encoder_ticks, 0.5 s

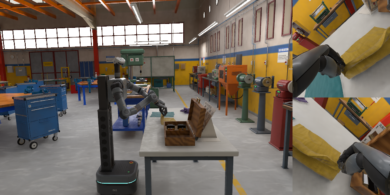R joints 15 31 -32 120 10 -83 43, 543 -141 906, 2 0 -100, 100 3 2, 0, tips 18 49 120, 24 57 124, 6 53 123, -14 43 56. L joints 43 56 -66 124 23 -75 79, 529 98 904, 1 1 -100, -100 4 -1, 0, tips 17 -48 120, 24 -56 124, 6 -49 121, -14 -43 56. Torso joints 671. Base. Camera 505 -2377 1429, -6 99 -15, 100 6 -3
2214,2396,1683,3410,2157,1099,2541,0,18,49,120,24,57,124,6,53,123,-14,43,56,2538,2689,1292,3461,2311,1192,2942,0,17,-48,120,24,-56,124,6,-49,121,-14,-43,56,671,0,0,2048

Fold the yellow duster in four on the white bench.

2277,2370,1678,3282,2171,1161,2527,0,20,63,113,23,45,119,6,45,119,-13,43,56,2566,2649,1278,3344,2323,1261,2915,0,20,-62,113,23,-45,120,6,-45,119,-13,-42,56,671,0,0,2048
